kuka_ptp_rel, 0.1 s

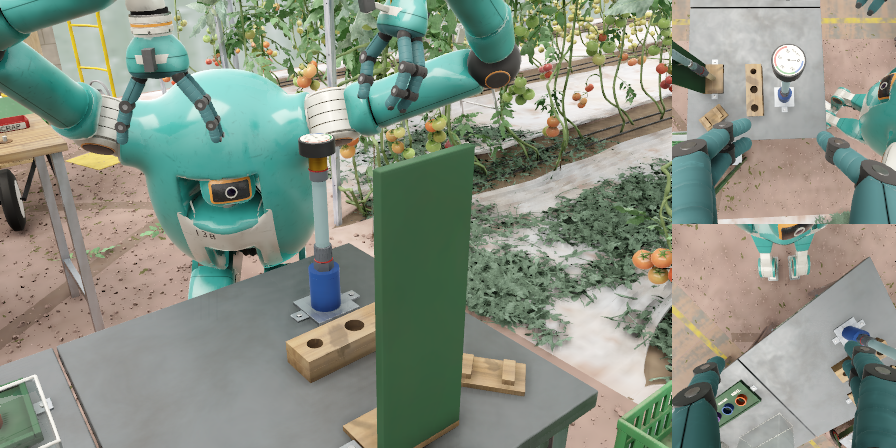R joints 158 51 -75 97 131 -103 -2, 372 -15 291, 0 0 -100, 0 100 0, 126, tips 0 -75 146, 12 74 147, -12 74 147. L joints 149 104 -63 105 -48 112 -98, 371 312 337, 17 -30 -94, -86 -51 0, 71, tips 0 45 145, 12 -44 147, -12 -43 146. Torso joints 322. Base. Camera 1272 258 542, -91 -2 -42, -1 100 -4

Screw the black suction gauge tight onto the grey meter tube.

END
